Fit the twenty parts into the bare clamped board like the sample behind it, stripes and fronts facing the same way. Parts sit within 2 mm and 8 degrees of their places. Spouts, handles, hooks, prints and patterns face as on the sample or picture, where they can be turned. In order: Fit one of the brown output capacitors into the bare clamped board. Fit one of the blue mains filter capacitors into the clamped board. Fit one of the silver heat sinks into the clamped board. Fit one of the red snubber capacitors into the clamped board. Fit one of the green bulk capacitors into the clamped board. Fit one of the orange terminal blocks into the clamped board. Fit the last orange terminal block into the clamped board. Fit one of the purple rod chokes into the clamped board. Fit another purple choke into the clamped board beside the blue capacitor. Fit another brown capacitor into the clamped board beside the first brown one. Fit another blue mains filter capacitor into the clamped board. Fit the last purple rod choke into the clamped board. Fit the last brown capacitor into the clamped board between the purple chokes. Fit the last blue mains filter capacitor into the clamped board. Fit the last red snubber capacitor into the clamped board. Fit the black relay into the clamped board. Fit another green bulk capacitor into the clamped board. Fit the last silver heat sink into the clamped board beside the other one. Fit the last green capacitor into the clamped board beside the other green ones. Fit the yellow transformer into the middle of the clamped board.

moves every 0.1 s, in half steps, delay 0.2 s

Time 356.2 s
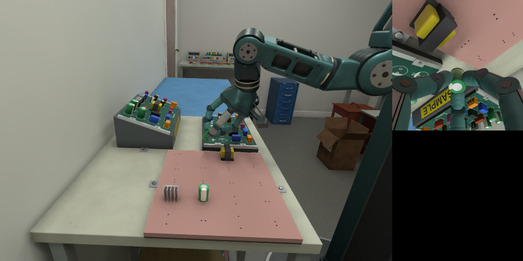C524 R511563395448584513417453470015t500484652i513508652m485508651e591516371

R519500538514440456500
R519500536506444453500
R516502530495448452500
R514506526493454461500
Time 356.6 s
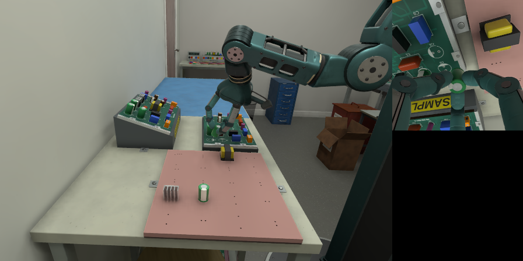C524 R517564403472596509431486429015t500484652i513508652m485508651e585514373

R513510520495462476500
R510514515497474490500
R505518505
R502516500500498500500
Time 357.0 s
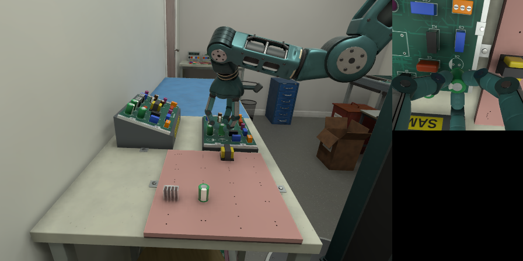C524 R521565410499600500461499408015t500484652i513508652m485508651e579511377

hold
hold
hold
hold
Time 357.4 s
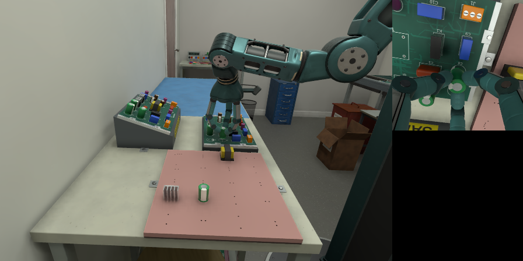C524 R522568410500600499463499407015t500484652i513508652m485508651e579511377

R500500498502502500500
R499500496502506502500
R500502498500506502500
R500508498
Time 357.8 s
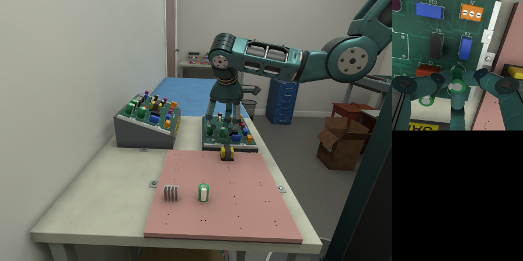C524 R521568410500600500462500408015t500484652i513508652m485508651e579511377

R500510500
R500510500
R500512500
R500516500
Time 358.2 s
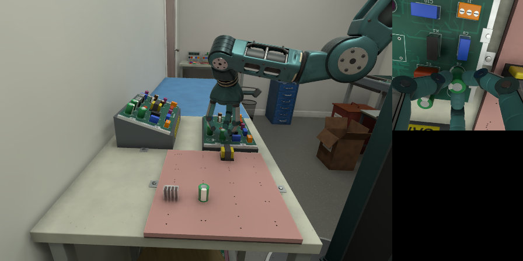C524 R521569410499600500460500408015t500484651i513508652m485508651e579511376

R502520500500500500500
R502522500
R502522498
hold
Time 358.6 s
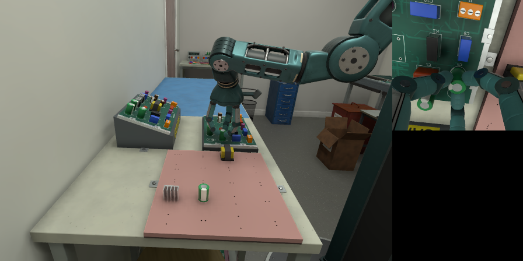C524 R521570410498600501460500408015t500484651i513507651m485508651e579511376

hold
R500518500t500518491i478487486m522488487
R500514500t500505498i493496497m507496497
R502510500t500499500i500500501m499500500
R502508500t500499500i501500500
R500504500t500498500i501501500m499501500
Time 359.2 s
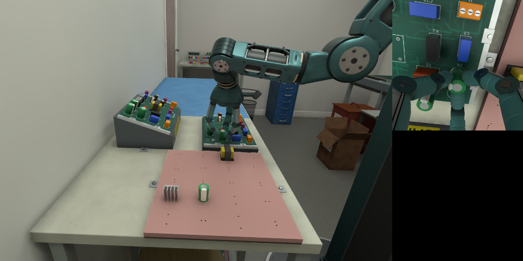C524 R521570410498600501460500408017t500483652i514508652m485509651e579511376

R500498500t500498500i501501499m499501500
Rt500494500i506504500m495503500
R502494500t500493500i508504500m494503500
R500486500i506504501m495503501
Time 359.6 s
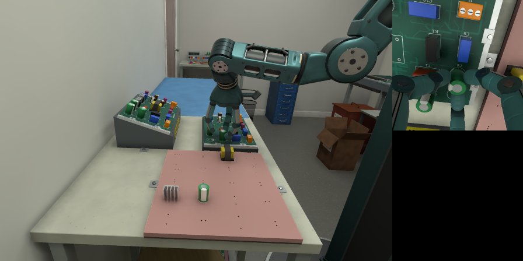C524 R521571410499600500460500408021t500481652i516509652m483510651e579511376

R498474498m498501501
R492458487500492500500t500499501
R486450470500482500500
R470454442500464500500
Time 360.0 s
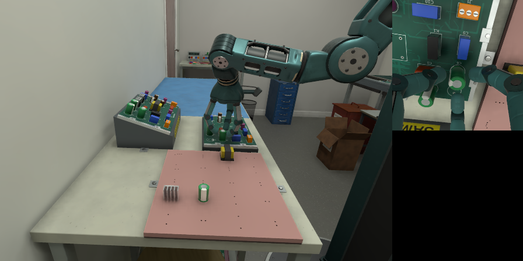C524 R521566409499600500461500408035t500474652i522513653m478513652e579511376

R456466417502446498500
R448482400502436498500
R443494393500432500500
R441500391498432500500
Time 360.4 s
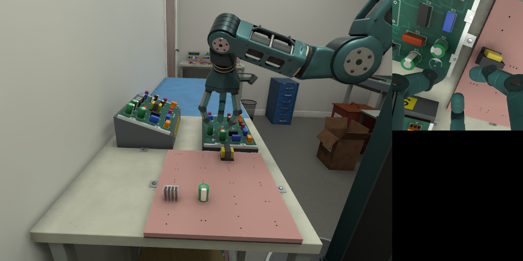C524 R515558398499600501486501401035t500474653i522513653m478513652e578511372

R443500393498432500500
R443500393498430500500
R443502393500432500500
R448510400500438500500
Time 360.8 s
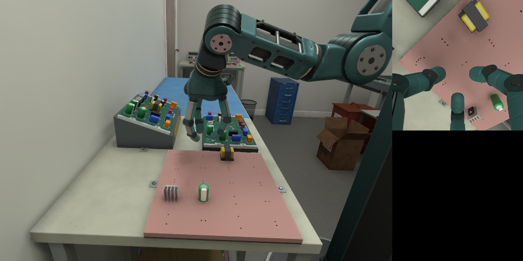C524 R502557374500600500537500407035t500474653i522513653m478513652e574509363

R451522410498442500500
R462536431498454500500
R473548451498470500500
R487552476498484502500
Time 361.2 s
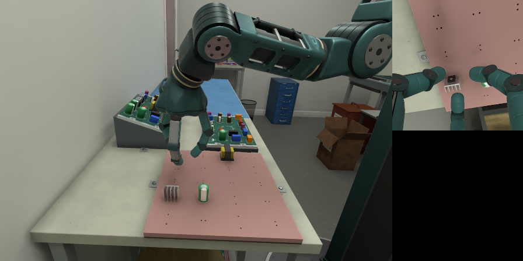C524 R491559352501600501576500436035t500474653i522513653m478513652e568505355

R495548495
R500536502
R500522502
R500512502
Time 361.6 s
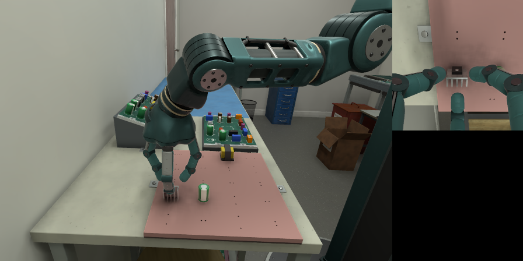C524 R487571345500600501585500448035t500474653i522513653m478513652e565502353

hold
R500500500
hold
Rt500504500i497498500m502499500
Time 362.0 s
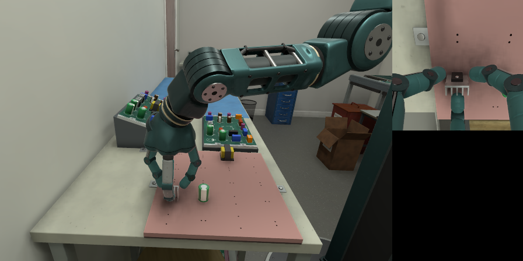C524 R487573345500600500585500448035t500474653i522513653m478513652e564502353

Rt500506500i495497500m504498500
Rt500506500
Rt500506500i495497500m504498500
Rt500506500i495497500m504498500
Rt500506500i495497500m504497500
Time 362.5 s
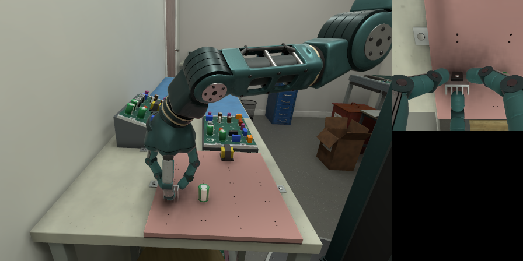C524 R487573345500600500585500448024t500480653i518510653m481511652e565502353

Rt500501500i495497500m500500499
Rt500503498i497498498m504498498
Rt500506497i494497496m509495496
Rt500505497i496498497m508495497
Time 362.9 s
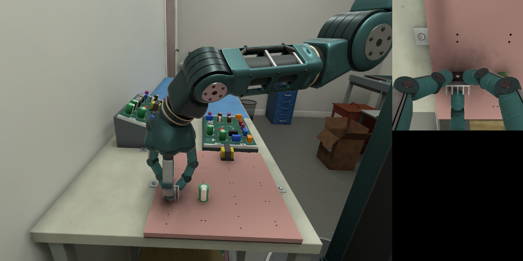C524 R487573345500600500585500448020t500483653i514508653m481511653e565502353

R500498500t500504498
R500486500m506496497
R500472502m507496497
R504458514500506500500
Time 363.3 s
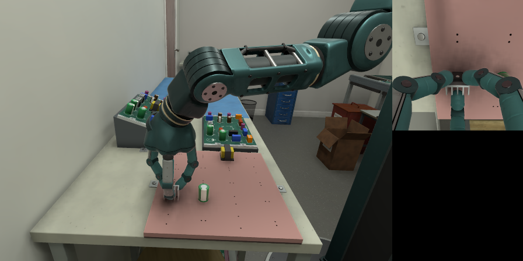C524 R487573345500600500585500448019t500484652i514508652m482510653e565502353

R510446529500514500500
R516444558500526500500
R524452584500538500500
R530472603500546500500t500505499i495498498m508495497
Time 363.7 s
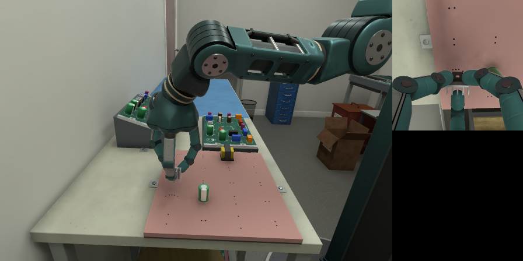C524 R489561352499600500579501438019t500484652i514508652m482510653e568505356

R532488613500552500500t500505498i494498497m508494496
R532498617500554500500t500506498i494497497m509494496
R532500617500554500500i494497497m508494496
R532500617500554500500i494498497
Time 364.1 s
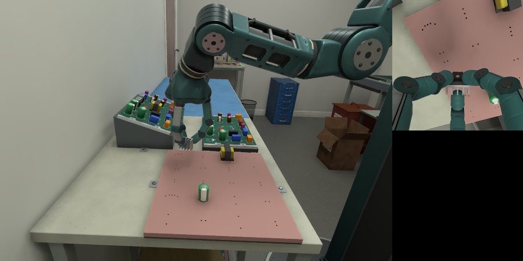C524 R495557373499600500555501416018t500484653i514508652m482510653e570507362

R532500617500554500500i494498497m508494496
R534500616500554500500i494498497m508494496
R534500616500552500500i494498498m508494496
R532500617500552500500i494498498m508494496
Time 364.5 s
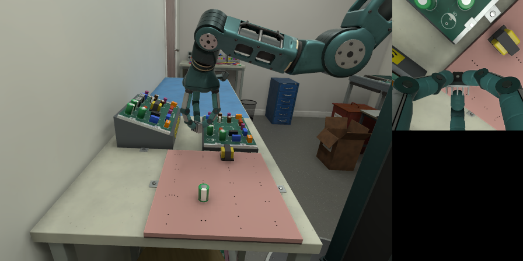C524 R502557399498600499516500401018t500485653i514508652m482510653e571508372

R532500615500552500500i494498498m508494496
R531504607500550500500i494498497m508494496
R527510597500546500500i494498497m508494496
R523520582500538500500i494498497m508494496
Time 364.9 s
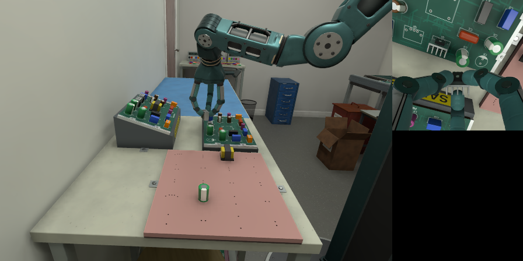C524 R510557424497600499476499403018t500485653i514508652m482510653e569505383

R519530566502530500500i494499498m508494496
R512536545502520500500i494499498m508494496
R506538525500510500500i494499498m508494496
R503532510500504500500i494499498m508494496
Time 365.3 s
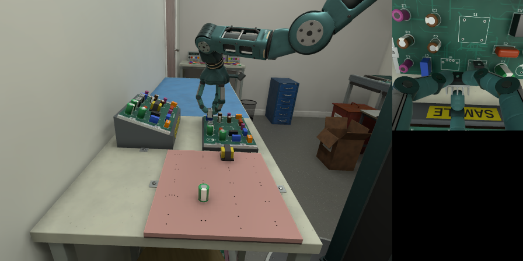C524 R514563441497600500451499413018t500485653i514508652m482510653e565499393

R500522502i494499498m508494496
R500512498i494499498m508494496
Ri494499498m508494496
Ri494499498m508494496
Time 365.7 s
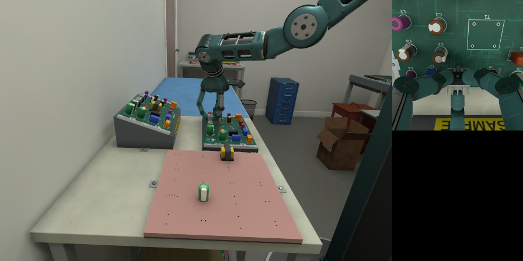C524 R515569443497600500448498415018t500485653i514508652m482510653e563496397

Ri494499498m509494496
Ri494499498m509494496
R498500500501502496500i494499498m509494496
R498500500501502492500i494499498m508494496
R496502501i494499498m508494496
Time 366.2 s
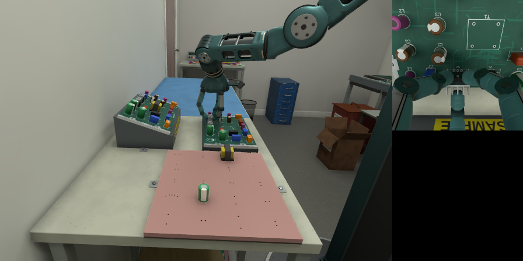C524 R515569443497600500448498415018t500485653i514508653m482510653e563496396

R498508498500500498500t499505498i494499497m509494496
R500510498t499505498i494499497m509494496
R500508500t499505498i494500498m508494496
R500504500t499505498i494500498m508494496
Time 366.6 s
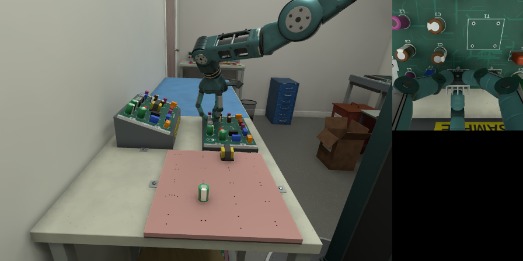C524 R515571443501600500447501415018t500485653i514508652m482510653e559491398

Rt499505498i494500498m508494496
Ri494500498m509494496
Ri494500498m508494496
Rt500504498i496500498m506495497
Rt500501499i498500499m502498499
